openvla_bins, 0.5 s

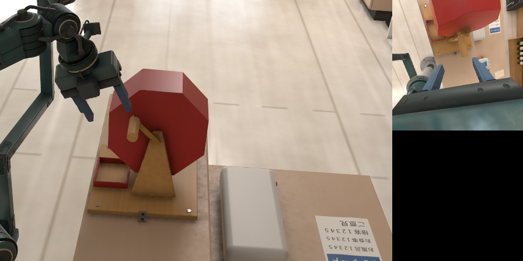R -169 -41 1254, 27 64 72, 96 -24 -14, 66. Camera 924, 9 -85 -53

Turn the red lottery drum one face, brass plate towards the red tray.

128 127 127 128 128 128 154
